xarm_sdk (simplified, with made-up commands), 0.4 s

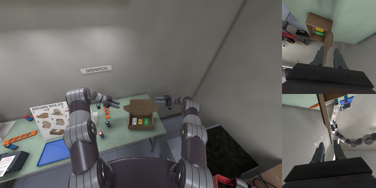R 576 -128 241, 1 100 0, -100 1 6, 31. L 552 204 204, 10 -76 -65, 99 16 -3, 32. Base. Camera 26 1 847, 72 0 -69, 1 -100 0
right.set_servo_cartesian([576.4, -127.6, 240.9, 92.1, 86.8, -178.5])
right.set_gripper_position(282)
left.set_servo_cartesian([551.6, 203.9, 203.8, -177.4, 49.8, 101.2])
left.set_gripper_position(292)
base.move(0.0, 0.0, 0.0)

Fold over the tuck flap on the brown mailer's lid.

right.set_servo_cartesian([576.8, -127.7, 240.7, 91.9, 86.8, -178.6])
left.set_servo_cartesian([565.8, 192.4, 191.0, -177.2, 50.0, 94.0])
base.move(-0.1, 0.1, 0.0)
